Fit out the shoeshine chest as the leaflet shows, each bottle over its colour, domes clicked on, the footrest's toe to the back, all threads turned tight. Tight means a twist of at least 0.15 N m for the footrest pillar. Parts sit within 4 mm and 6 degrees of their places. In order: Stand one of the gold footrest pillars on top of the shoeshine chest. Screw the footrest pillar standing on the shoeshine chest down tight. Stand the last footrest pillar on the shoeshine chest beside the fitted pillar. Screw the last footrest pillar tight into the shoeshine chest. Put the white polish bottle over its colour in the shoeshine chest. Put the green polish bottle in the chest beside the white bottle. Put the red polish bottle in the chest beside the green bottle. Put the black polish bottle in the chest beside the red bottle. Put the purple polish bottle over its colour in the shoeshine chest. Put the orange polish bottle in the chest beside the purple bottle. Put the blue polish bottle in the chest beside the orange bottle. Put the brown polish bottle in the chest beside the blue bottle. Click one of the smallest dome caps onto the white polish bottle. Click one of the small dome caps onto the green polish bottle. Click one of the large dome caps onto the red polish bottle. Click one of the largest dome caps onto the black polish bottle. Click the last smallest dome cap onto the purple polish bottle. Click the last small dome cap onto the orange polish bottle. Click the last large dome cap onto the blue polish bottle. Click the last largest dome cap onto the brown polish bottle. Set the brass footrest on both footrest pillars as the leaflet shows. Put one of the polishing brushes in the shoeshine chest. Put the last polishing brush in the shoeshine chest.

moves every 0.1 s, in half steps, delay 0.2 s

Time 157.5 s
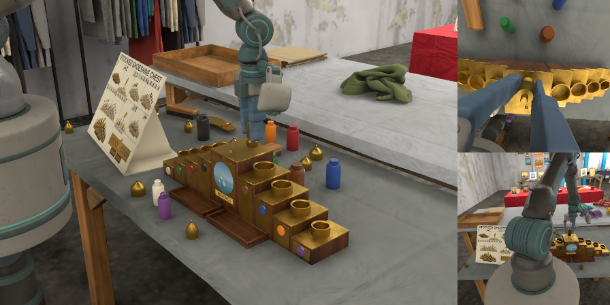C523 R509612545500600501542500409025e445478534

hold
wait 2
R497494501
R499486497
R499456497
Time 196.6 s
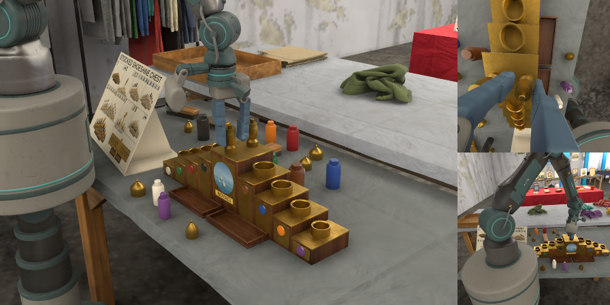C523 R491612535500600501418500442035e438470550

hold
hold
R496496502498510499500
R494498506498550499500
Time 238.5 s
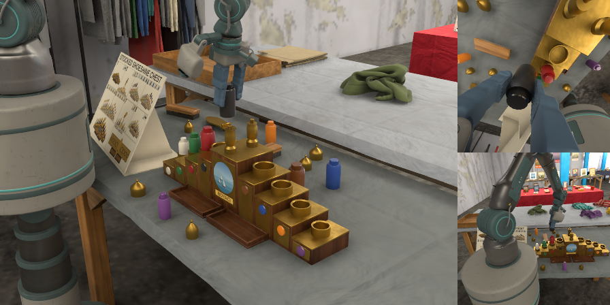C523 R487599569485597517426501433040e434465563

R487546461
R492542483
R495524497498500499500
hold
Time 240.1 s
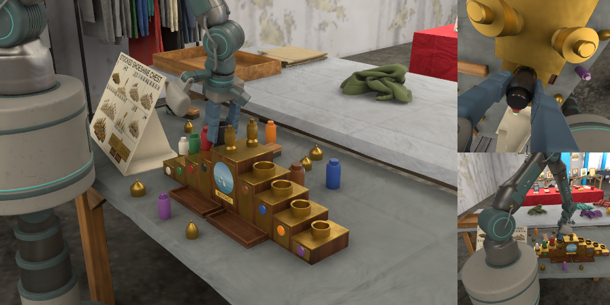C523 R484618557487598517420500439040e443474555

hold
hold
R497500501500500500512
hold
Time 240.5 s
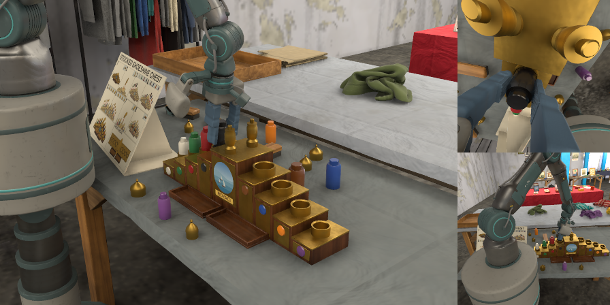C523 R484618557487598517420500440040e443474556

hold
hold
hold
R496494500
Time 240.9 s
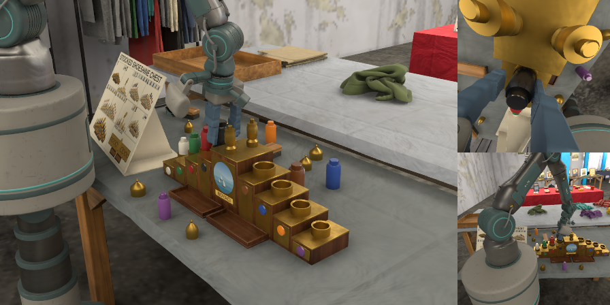C523 R484618556487598517420500440052e443474555

R494484498
R494456498
R497428498
R492406495497512498500
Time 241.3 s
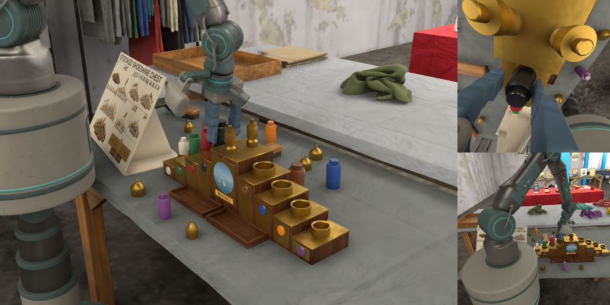C523 R483614556487598517420500440052e440472556

R481402488492528495500
R467430477485550493500
R458470469479568492495
R455502466475574494500
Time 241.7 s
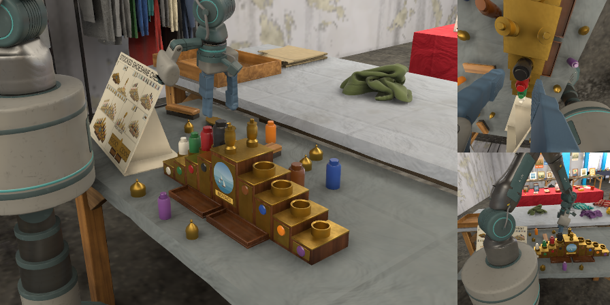C523 R480597553494599513410500457052e426458558

R457512468476572497500
R458518469477566499500
R459520471477562502500
R457526470478562505500
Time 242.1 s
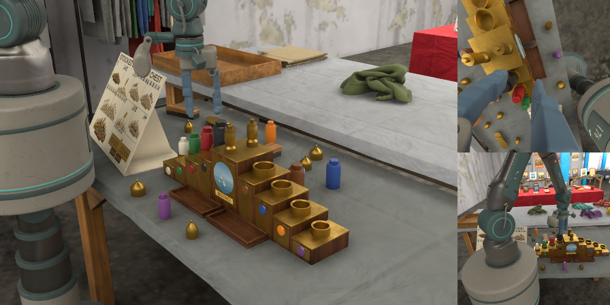C523 R471599546500600497400500508047e421455559

R455532471479566508500
R451544469479570510500
R447556468477574514500
R445574467479576518500
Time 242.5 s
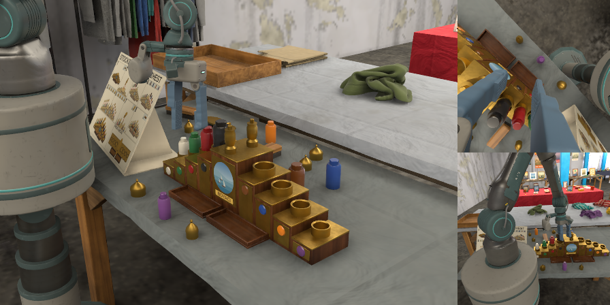C523 R462606540490598485415500553047e426458559

R448588469482572517500
R459590479489552514500
R471582489493532507500
R486564496496516502500
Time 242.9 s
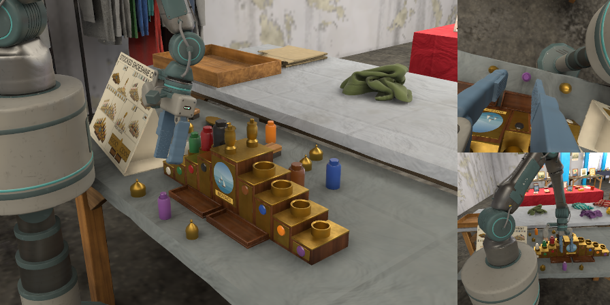C523 R452624534469594483451500587047e442474552

R493546500499506502500
R497524501500502500500
hold
hold
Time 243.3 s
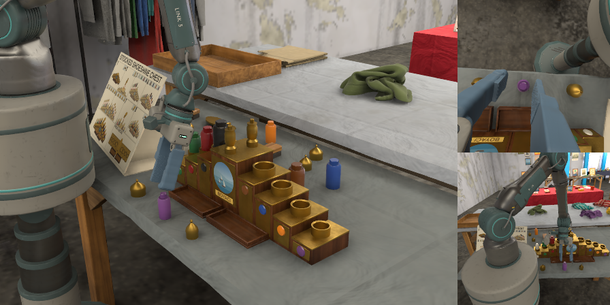C523 R450635533466593484458500591047e449483550

hold
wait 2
R496498502
hold
hold
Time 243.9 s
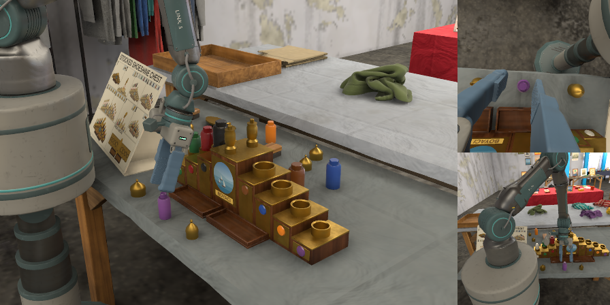C523 R450635533466593484458500591047e449483550

hold
R497520501
R497542498498498499500
R498554496
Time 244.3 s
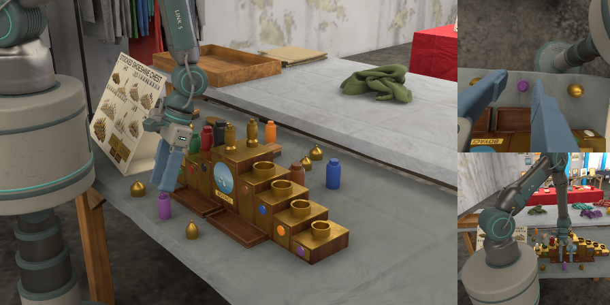C523 R450636534466593484458500591047e450484550

R499548497
R499534497
R499516497
R499504497
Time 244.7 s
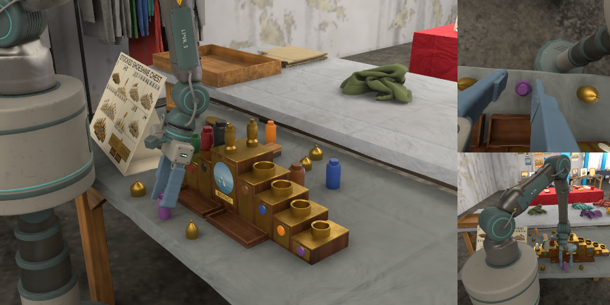C523 R450646533466593483457501590047e455494548

hold
R499498502
R499498502500500500460
R497498501500500500460
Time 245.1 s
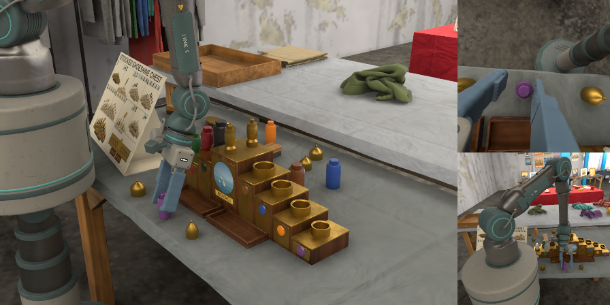C523 R450647532467593483457501590047e455494548

R497498501500500500460
R497498501500500500460
R497498501500500500471
hold
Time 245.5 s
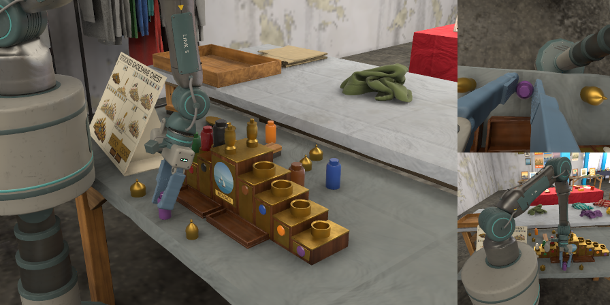C523 R450647532466593483457501590028e455495548

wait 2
R500472500
R502446497498498499500
R513420480498490499500
R526410460500478500500
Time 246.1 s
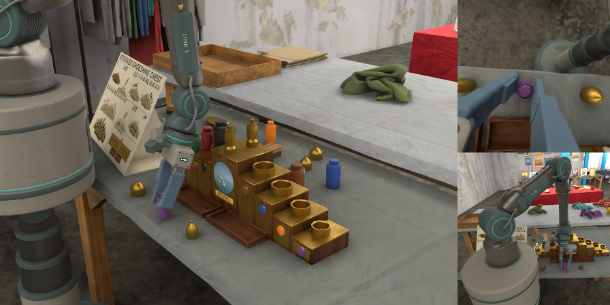C523 R451644532467593483457501590028e453490548

R553414436502464501500
R572428420499454502500
R588444414499446502500
R597456415497442501500
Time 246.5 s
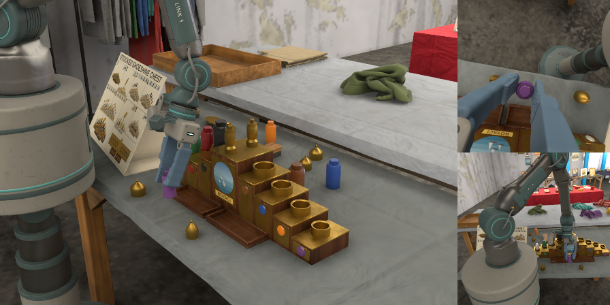C523 R458627522471593478440500580028e444478546

R606468420497438501500
R611478426498438499500
R617486432498436499500
R621490440497436498500
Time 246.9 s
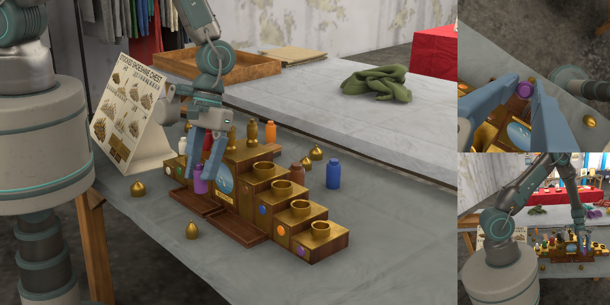C523 R479619505481593468412499548028e444480542

R626496448498436496500
R630502457499436497500
R631512465499436497500
R629520476499440497500
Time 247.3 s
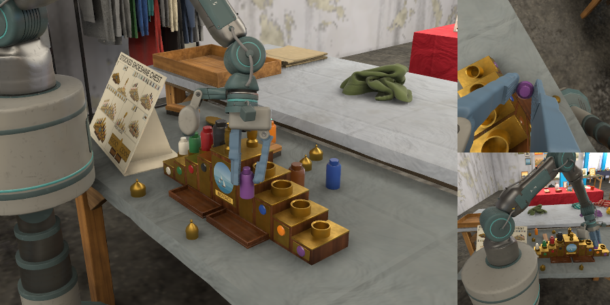C523 R505618492498593463400499504028e449489538

R614530485499448497500
R591536494499458497500
R559540500498472496500
R534536503498484496500
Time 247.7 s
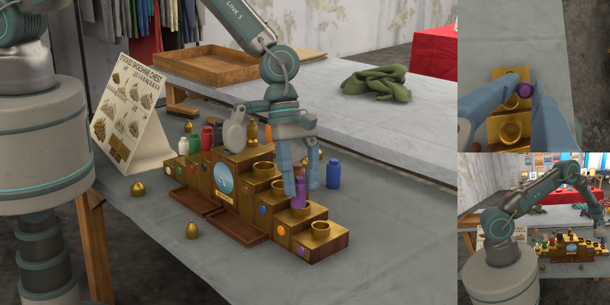C523 R531623486512593466407499464028e456504536

R514524504
R502508504501498498500
hold
hold
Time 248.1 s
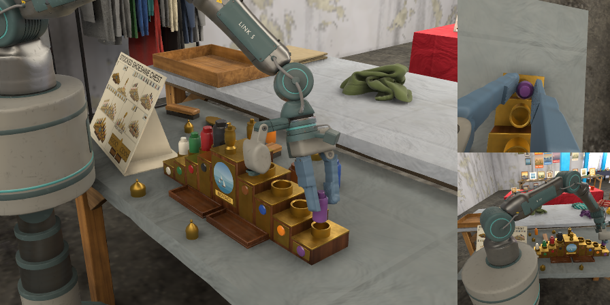C523 R538630486517593466411500455028e458510535

R501506503
R504516505
R502526504
R498528503500500500500
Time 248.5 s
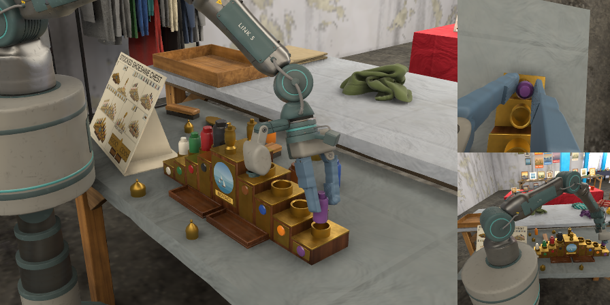C523 R538631487517593467411500455028e458512535

R497526501
R497522501
R497512501
hold
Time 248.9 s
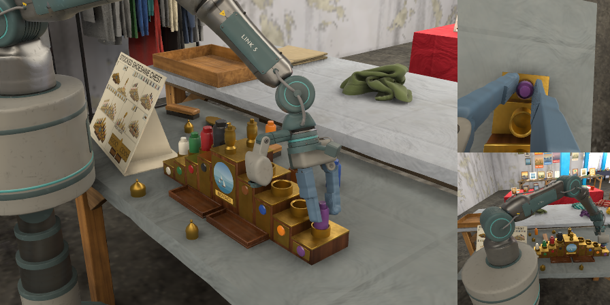C523 R539637487516593467411500455028e460517535

hold
R497502501499500502512
hold
R496502502500500500500
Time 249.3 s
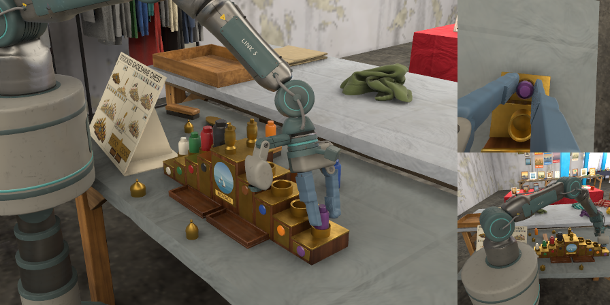C523 R539638487517593467411500455028e460517535

hold
R497494501
R494490498
R494468498
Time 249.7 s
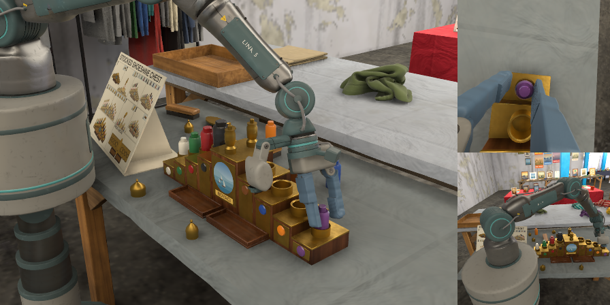C523 R538638487516593467411500455040e460517535

R494436498
R494412520502500501500
R492410557503498502500
R489424595505498503500
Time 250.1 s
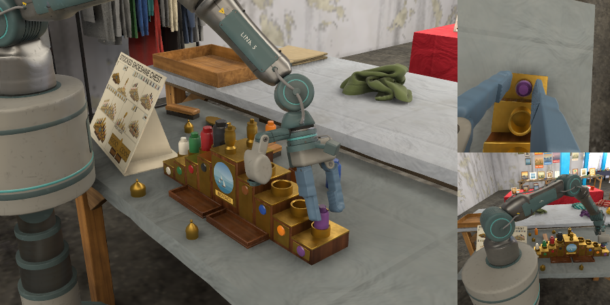C523 R538630487517593467411500455040e457508536

R486448619507498504500
R482466631507498507500
R483476634509496508500
R484482637510496506511
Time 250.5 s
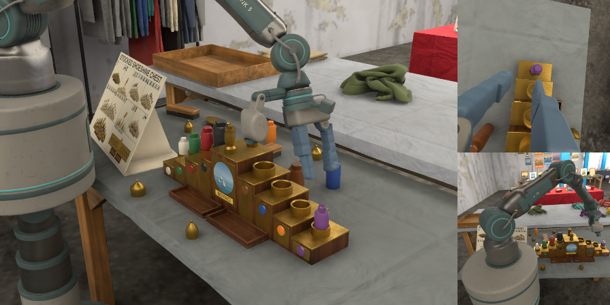C523 R536616507515594470412500453040e455494548

R484486637510496506500
R483488638508496505500
R483492638508498505500
R483494638510498506500
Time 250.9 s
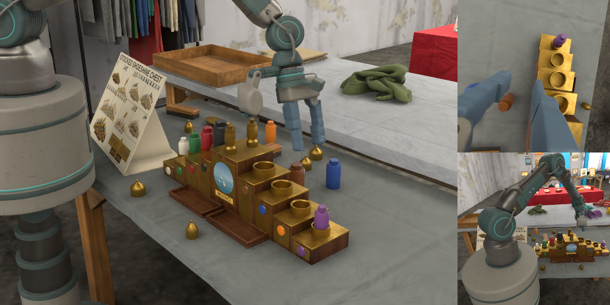C523 R533613535512596476413499451051e454488562

R481496637510496506500
R483498638510496506500
R483500638510496506500
R483502638510496504500
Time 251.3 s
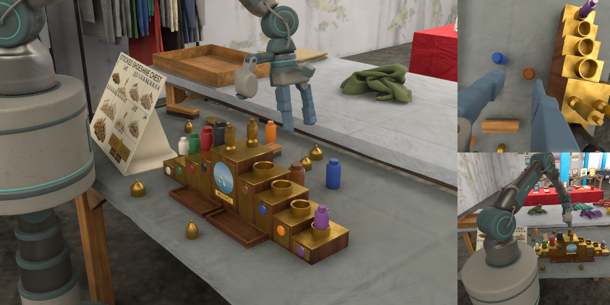C523 R530612564509598482414498449051e453486575

R483504638510496504500
R483506638511496505500
R484510637510496506500
R482516636508496505500
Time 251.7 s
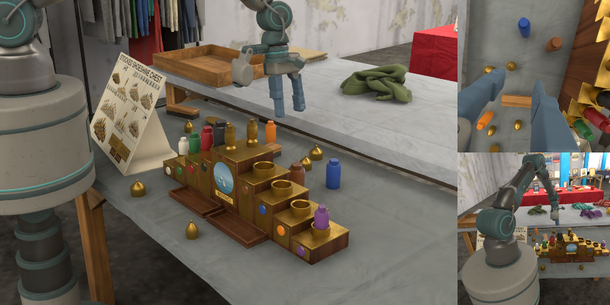C523 R528613593506599488416499446051e452488589

R482522636510496504500
R481530633510496504500
R484538630510498504500
R485550616510498504500
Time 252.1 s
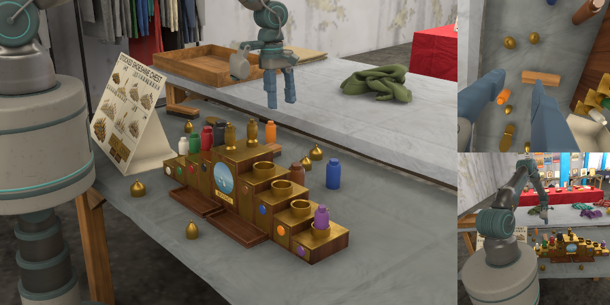C523 R525617621503600494417499444051e452495602

R488560592508498503500
R492560561506498502500
R494554532
R497538512
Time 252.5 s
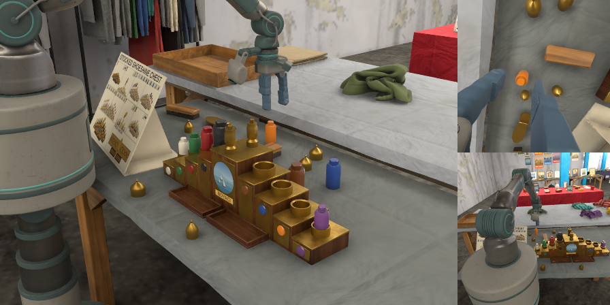C523 R523628643500600498418499443051e454508613

R499516502
R498502499503500499500
hold
hold
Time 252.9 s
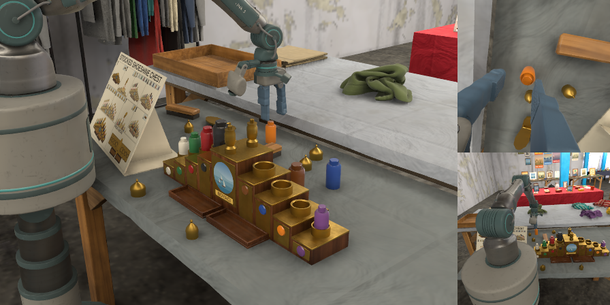C523 R522635647500600499418500442051e455512614

R495526492
R493554488501500498500
R494564491
R499552497
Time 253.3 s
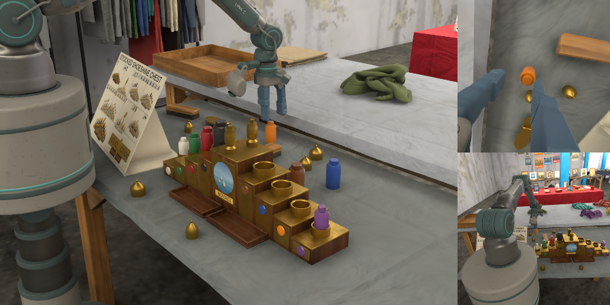C523 R522639646500600500418500442051e456515613

R502534501
R502516501
hold
R497498501
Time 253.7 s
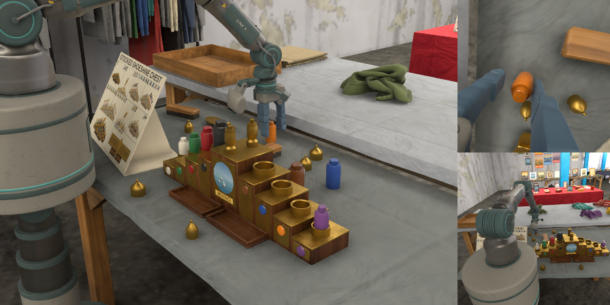C523 R522649645500600500418500442051e457522614

R497498501501500498460
R498498499500500500460
R498496499500500500460
hold
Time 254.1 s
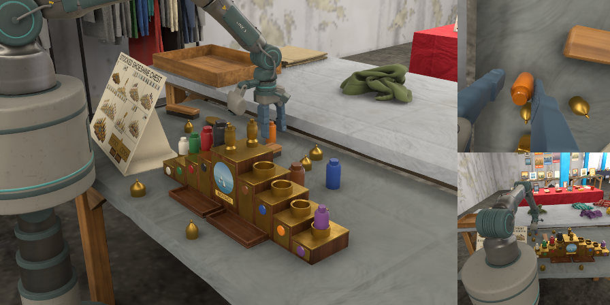C523 R522650645501600501418501442051e457522614

R498496499500500500467
hold
hold
hold
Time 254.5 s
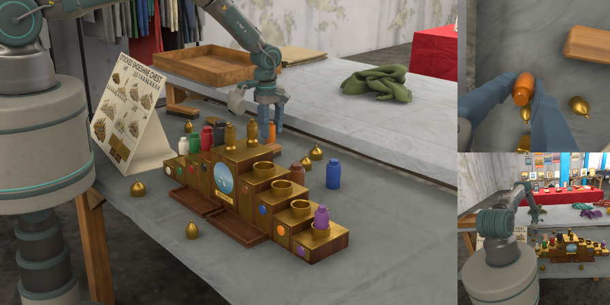C523 R522649645500600500418501442032e457522614

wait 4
R498474496
R499450487
R500434462
R501434432
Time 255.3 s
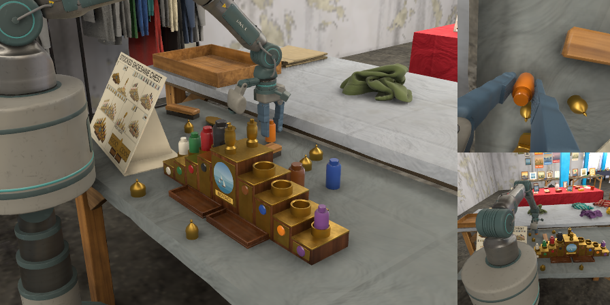C523 R522645644501600500418501442032e456518613

R504436405
R506442390500498500500
R506450383499498502500
R506454380
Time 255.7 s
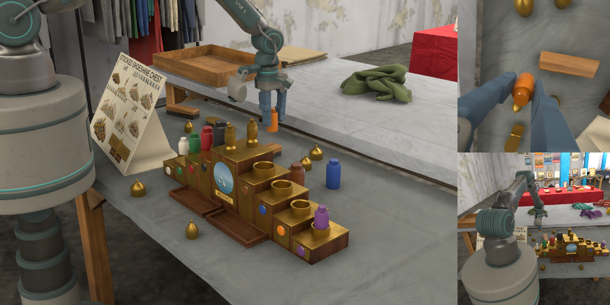C523 R523632627501600501419502442032e456503602

R506458380
R505462377
R505464377
R505466377499498502500
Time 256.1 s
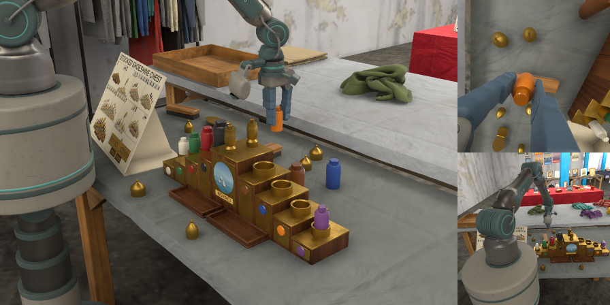C523 R524624601500600501419501442032e456494588

R505468377
R505470377
R502472378
R504474379
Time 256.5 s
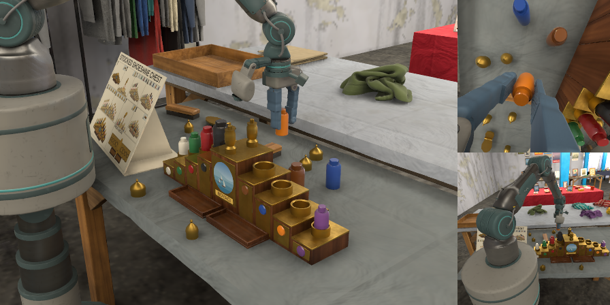C523 R525618575500600501419500441032e455489573

R505476377
R504478375
R504482375497498501500
R503486376
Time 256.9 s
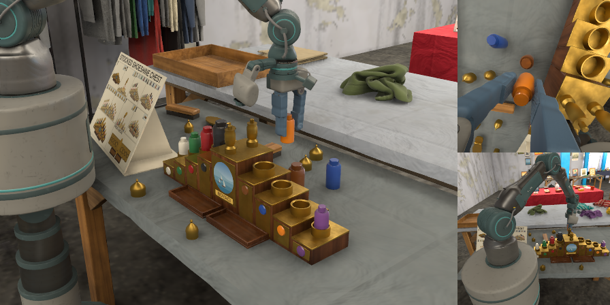C523 R527613549499600501419500441032e454488558

R505490377
R503496376500500500500
R503508376
R503520383
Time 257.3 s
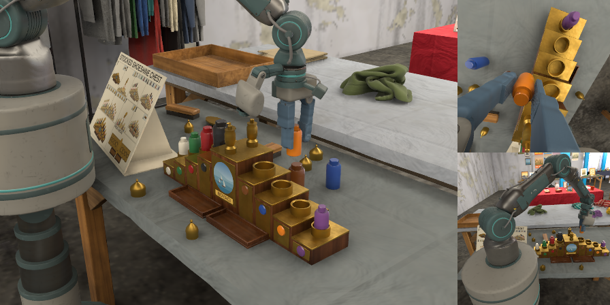C523 R528612522499600501420500440032e453493544

R502536404
R500546429
R500548460
R499540483
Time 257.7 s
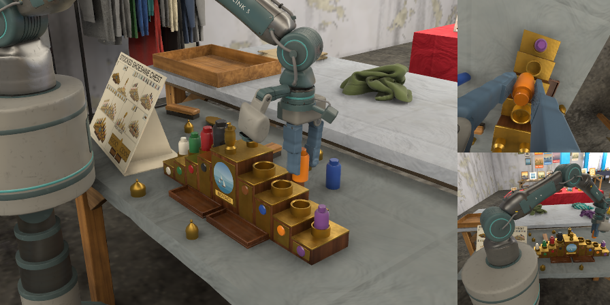C523 R528619501498600502420500440032e455505533

R499522497
R497506501
hold
hold
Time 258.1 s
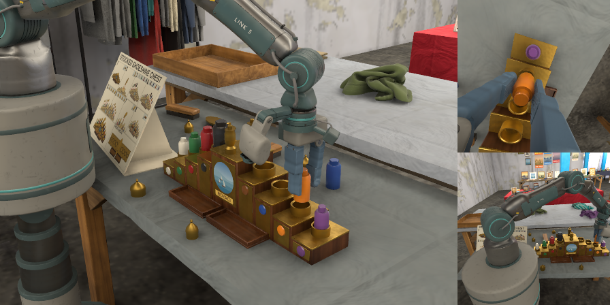C523 R529625499499600501420499440032e456510531

hold
hold
R498496503
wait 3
R495504504
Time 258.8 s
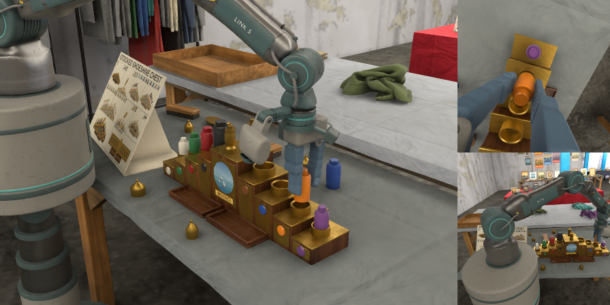C523 R529625499499600501420499440032e456510531

R495512504
R495524504
R496528502498498499500
R496528502
R499520502
